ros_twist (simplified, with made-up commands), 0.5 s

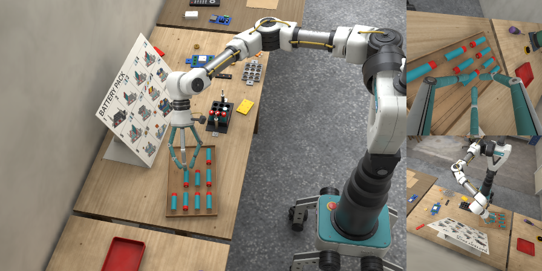R 666 123 861, -11 63 -77, 78 54 32, 27, tips 0 -21 199, 17 10 199, -17 10 199. Base. Camera 380 973 2176, 15 -60 -79, -98 -17 -6

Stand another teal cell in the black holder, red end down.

twist: {linear: {x: -0.002, y: -0.002, z: -0.030}, angular: {x: 0.00, y: 0.00, z: 0.00}}
gripper: {position: 0.027}
thumb: {thumb_x: 0.000, thumb_y: 0.000, thumb_z: 0.000}
index: {index_x: 0.000, index_y: 0.000, index_z: 0.000}
middle: {middle_x: 0.000, middle_y: 0.000, middle_z: 0.000}
cmd_vel: {linear: {x: 0.000, y: 0.000}, angular: {z: 0.000}}
